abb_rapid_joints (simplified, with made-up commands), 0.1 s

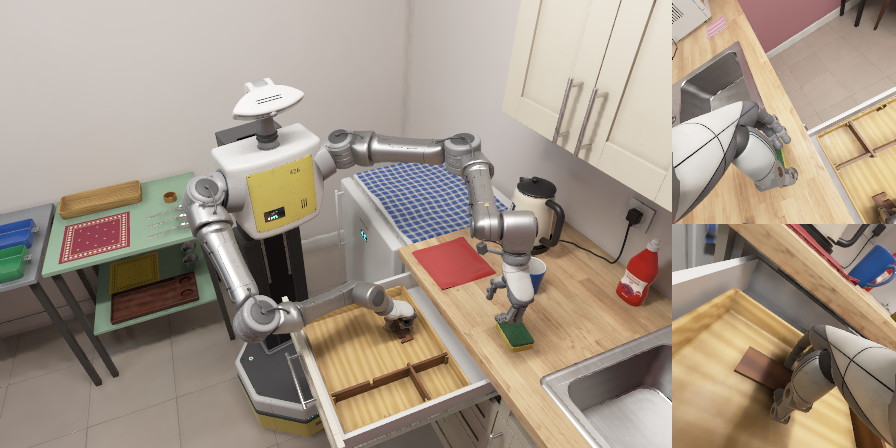R joints 62 15 -93 97 37 -42 37, 477 195 771, 0 0 -100, 27 96 0, 22, tips 15 24 122, 17 76 123, 7 47 75, -11 44 67. L joints 86 57 -78 79 94 -73 35, 743 283 1065, -40 -4 -92, -91 12 39, 39, tips 14 -23 134, 25 -78 135, 7 -78 135, -11 -44 71. Torso joints 745. Base. Camera 1227 -428 1955, -69 38 -61, 52 85 -6
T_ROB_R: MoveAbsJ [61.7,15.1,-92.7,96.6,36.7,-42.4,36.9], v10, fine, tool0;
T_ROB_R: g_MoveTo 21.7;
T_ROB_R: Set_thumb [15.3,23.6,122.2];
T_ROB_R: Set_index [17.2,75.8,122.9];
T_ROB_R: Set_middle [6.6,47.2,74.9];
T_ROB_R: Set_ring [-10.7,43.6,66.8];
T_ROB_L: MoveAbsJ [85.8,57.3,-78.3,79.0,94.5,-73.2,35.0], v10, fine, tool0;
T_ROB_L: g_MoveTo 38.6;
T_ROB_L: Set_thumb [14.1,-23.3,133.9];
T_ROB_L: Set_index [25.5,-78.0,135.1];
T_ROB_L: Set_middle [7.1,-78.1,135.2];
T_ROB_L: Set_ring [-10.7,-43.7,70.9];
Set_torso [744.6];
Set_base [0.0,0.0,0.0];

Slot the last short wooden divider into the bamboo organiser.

T_ROB_R: MoveAbsJ [63.2,16.0,-91.6,99.3,37.5,-44.5,37.9], v150, fine, tool0;
T_ROB_R: g_MoveTo 6.1;
T_ROB_R: Set_thumb [15.2,32.5,120.2];
T_ROB_R: Set_index [18.1,67.7,120.8];
T_ROB_R: Set_middle [6.6,47.2,72.0];
T_ROB_R: Set_ring [-10.7,44.1,63.9];
T_ROB_L: MoveAbsJ [85.9,57.3,-78.3,79.1,94.4,-73.2,35.1], v10, fine, tool0;
T_ROB_L: g_MoveTo 38.9;
T_ROB_L: Set_thumb [14.3,-22.5,134.2];
T_ROB_L: Set_index [25.4,-78.2,134.9];
T_ROB_L: Set_middle [7.1,-78.2,135.1];
T_ROB_L: Set_ring [-10.7,-43.7,71.0];
